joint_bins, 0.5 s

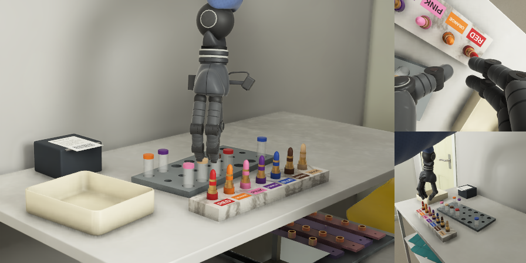R joints 114 13 -111 106 -59 20 80, 671 125 118, -6 15 -99, -26 95 16, 20, tips 0 -22 176, 15 21 178, -15 20 178. Torso joints 571. Camera 67 1276 472, 47 -85 -24, -87 -49 2

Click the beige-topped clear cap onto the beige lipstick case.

137 133 105 117 128 137 39 39 128 127 128 128 129 128 128 129 128 128
